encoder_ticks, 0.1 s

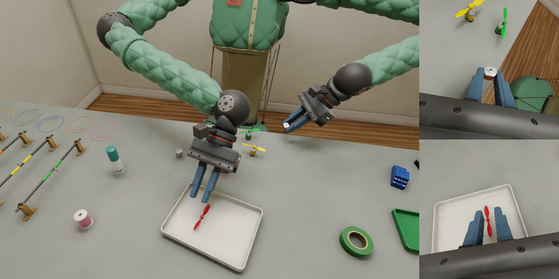R joints 82 15 -91 79 -146 76 85, 1009 54 73, 74 -16 -66, -22 -98 0, 19. L joints 85 68 -98 119 -76 46 -22, 679 249 53, 14 -61 -78, -90 -40 15, 19. Torso joints 590. Camera 1293 151 524, -71 -19 -68, -26 97 0
2981,2220,1009,2947,384,2918,3020,19,3019,2824,933,3398,1180,2576,1795,19,590

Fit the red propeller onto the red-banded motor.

2978,2217,1008,2945,381,2918,3024,19,2974,2847,952,3406,1192,2490,1692,14,590
